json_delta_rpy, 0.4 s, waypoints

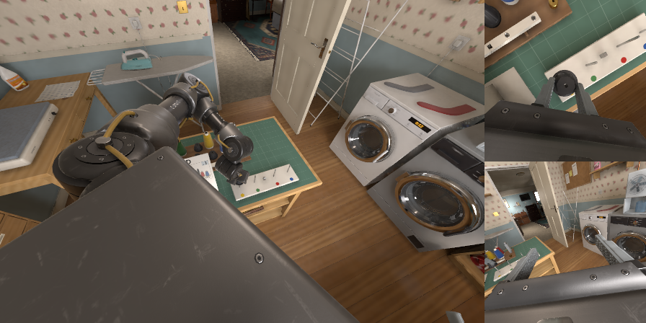R 371 -360 1135, 88 47 -7, 47 -88 0, 110. L 371 320 924, 34 12 -93, 32 -95 -1, 40. Base. Head 43 54. Camera 104 49 1578, 43 40 -81, 68 -73 0

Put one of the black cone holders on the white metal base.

{"right": {"position": {"x": -0.2, "y": 0.3, "z": 0.2}}, "left": {"position": {"x": 0.8, "y": 0.8, "z": -5.5}, "grip": 0.24}, "base": {"forward": -0.1, "left": 0.0, "turn_left": 0.0}, "head": {"pan": -0.1, "tilt": 0.0}}
